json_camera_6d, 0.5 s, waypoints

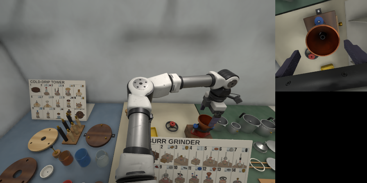R 361 127 623, 0 80 61, -5 60 -80, 102. Base. Camera 1474, 0 -80 -60
{"arm": {"position": [0.361, 0.127, 0.623], "rotation": [0.999, 0.030, -0.036, -0.046, 0.604, -0.795], "gripper": 0.102}, "base": [0.000, 0.000, 0.000]}

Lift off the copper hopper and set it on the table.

{"arm": {"position": [0.369, 0.136, 0.623], "rotation": [0.999, 0.028, -0.037, -0.046, 0.604, -0.796], "gripper": 0.102}, "base": [0.000, 0.000, 0.000]}
